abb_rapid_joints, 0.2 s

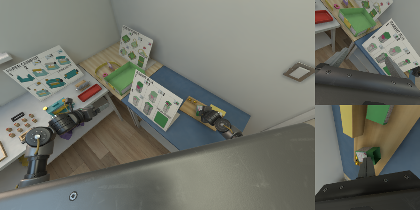R joints -8 33 -18 91 0 -45 -40, 461 -432 828, 58 -19 -79, -75 25 -61, 0. L joints 4 26 0 109 -55 -32 -113, 538 251 1024, 68 -46 -56, -31 -88 35, 110. Torso joints 945. Camera 117 -14 1626, 51 -11 -85, -21 -98 0
T_ROB_R: MoveAbsJ [-7.7,32.7,-17.7,90.6,-0.2,-44.6,-39.6], vmax, fine, tool0;
T_ROB_R: g_MoveTo 0.0;
T_ROB_L: MoveAbsJ [4.2,26.4,0.4,108.9,-54.5,-31.9,-113.4], vmax, fine, tool0;
T_ROB_L: g_MoveTo 110.0;
Set_torso [945.5];

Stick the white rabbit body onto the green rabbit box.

T_ROB_R: MoveAbsJ [-8.7,32.4,-19.9,90.4,7.0,-41.2,-43.1], vmax, fine, tool0;
T_ROB_R: g_MoveTo 12.0;
T_ROB_L: MoveAbsJ [4.2,26.4,0.4,108.8,-54.5,-31.9,-113.4], vmax, fine, tool0;
